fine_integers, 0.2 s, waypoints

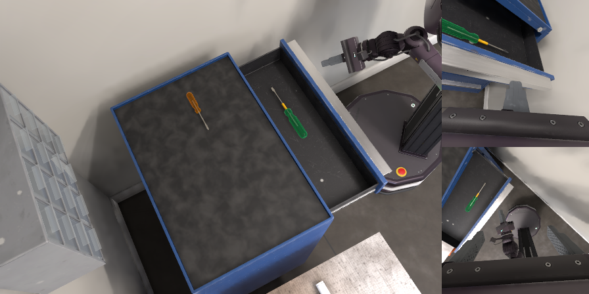R 438 73 1329, 0 0 -100, 0 -100 0, 110. L 383 162 949, 84 21 -50, 49 -68 54, 0. Camera 356 1026 2159, 21 -35 -91, -94 -31 -10
43797,7292,132882,31391,23,-20,11000,38325,16214,94906,22869,11312,14411,0

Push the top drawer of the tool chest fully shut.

43799,7315,132880,31386,32,-28,11000,38061,15868,93438,22378,12325,14493,0
